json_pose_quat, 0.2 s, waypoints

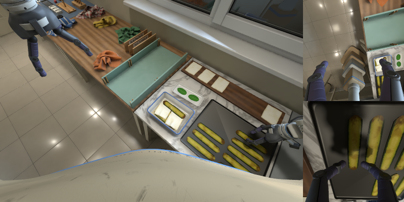R 228 -513 45, 13 13 -98, -72 70 0, 37, tips 0 -27 146, 0 26 146. L 378 269 397, 0 0 -100, 61 -79 0, 126, tips 0 75 146, 0 -74 147. Base. Head 0 60. Camera 82 -2 663, 50 0 -87, 0 -100 0
{"right": {"position": [0.228, -0.513, 0.045], "rotation": [0.083, -0.387, 0.918, 0.034], "gripper": 0.037, "thumb": [0.000, -0.027, 0.146], "index": [0.000, 0.026, 0.146]}, "left": {"position": [0.378, 0.269, 0.397], "rotation": [0.002, -0.946, -0.324, 0.000], "gripper": 0.126, "thumb": [0.000, 0.075, 0.146], "index": [0.000, -0.074, 0.147]}, "base": [0.000, 0.000, 0.000], "head": [-0.001, 1.049]}

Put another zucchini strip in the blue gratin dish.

{"right": {"position": [0.228, -0.513, 0.030], "rotation": [0.083, -0.383, 0.920, 0.034]}, "head": [-0.001, 1.047]}
